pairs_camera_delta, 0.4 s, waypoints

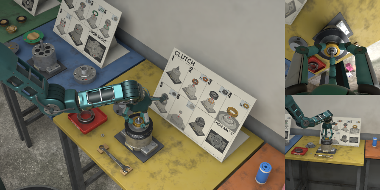R -15 100 1587, -1 69 72, -45 64 -62, 41, tips 0 -30 152, 24 14 152, -25 14 152. Camera 2177, 0 -69 -72

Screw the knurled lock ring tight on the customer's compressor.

position x=+0 y=+1 z=+0 rotation rx=-0.1 ry=+28.9 rz=+30.0 grip=-17 thumb thumb_x=+0 thumb_y=+31 thumb_z=-16 index index_x=-35 index_y=-20 index_z=-23 middle middle_x=+37 middle_y=-22 middle_z=-26
